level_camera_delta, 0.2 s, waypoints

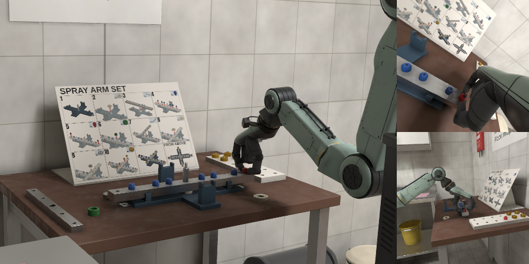R 155 447 1688, 0 100 0, -43 0 90, 15, tips 22 33 129, 23 81 130, 8 53 85, -13 48 77. Base. Camera 487, 1 19 98, 100 -3 0

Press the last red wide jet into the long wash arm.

R500494500500500500497t500501501i500498500m500499504r500500501
